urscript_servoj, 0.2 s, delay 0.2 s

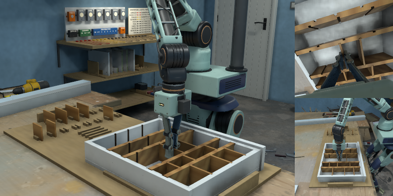R joints -3 50 38 100 -42 45 -28, 471 259 847, 1 0 -100, -100 0 -1, 5. Torso joints 369. Base. Camera 1201 867 1268, -69 -67 -26, -70 72 1
servoj([-0.0455, 0.8719, 0.6669, 1.7417, -0.7340, 0.7887, -0.4890])
rq_move(246)
set_torso([0.369])
set_base([0.000, 0.000, 0.0000])

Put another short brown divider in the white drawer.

rq_move(213)
set_base([0.000, 0.000, -0.0001])
